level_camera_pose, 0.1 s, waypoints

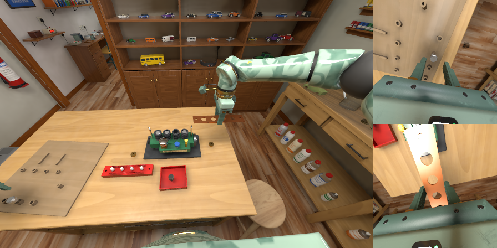R 145 383 409, 0 100 -1, -4 1 100, 45. L -660 488 120, -1 100 0, 4 0 -100, 42. Base. Camera 591, 0 72 70, 100 0 0
R536596352500600499496501600045 L335622280499600500504500400042 B500500500

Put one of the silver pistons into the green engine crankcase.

R536596352500600500497500600035 L334626280499600500504500400042
